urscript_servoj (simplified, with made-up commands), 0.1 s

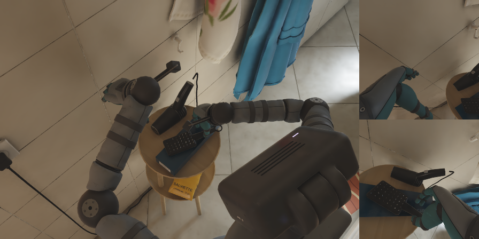R joints 34 54 -51 115 32 -83 73, 427 -221 784, -13 8 -99, 92 -37 -15, 34, tips 15 23 125, 23 71 126, 7 72 125, -10 40 66, -22 39 60. L joints 93 8 -70 81 54 -96 64, 528 -33 1036, 0 0 -100, -100 0 0, 96, tips 15 12 123, 21 -106 124, 4 -106 125, -13 -107 122, -28 -104 102. Torso joints 684. Camera 73 215 1840, 36 -34 -87, -71 -71 -2
right: servoj([0.5993, 0.9358, -0.8940, 2.0074, 0.5620, -1.4501, 1.2774])
right: rq_move(165)
right: set_thumb([0.015, 0.023, 0.125])
right: set_index([0.023, 0.071, 0.126])
right: set_middle([0.007, 0.072, 0.125])
right: set_ring([-0.010, 0.040, 0.066])
right: set_little([-0.022, 0.039, 0.060])
left: servoj([1.6180, 0.1463, -1.2253, 1.4100, 0.9425, -1.6809, 1.1209])
left: rq_move(0)
left: set_thumb([0.015, 0.012, 0.123])
left: set_index([0.021, -0.106, 0.124])
left: set_middle([0.004, -0.106, 0.125])
left: set_ring([-0.013, -0.107, 0.122])
left: set_little([-0.028, -0.104, 0.102])
set_torso([0.684])

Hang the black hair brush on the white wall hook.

right: servoj([0.5589, 0.9165, -0.9149, 1.9693, 0.5101, -1.3982, 1.2898])
right: rq_move(184)
right: set_thumb([0.016, 0.031, 0.123])
right: set_index([0.023, 0.067, 0.125])
right: set_middle([0.007, 0.068, 0.124])
right: set_ring([-0.010, 0.040, 0.065])
right: set_little([-0.021, 0.039, 0.059])
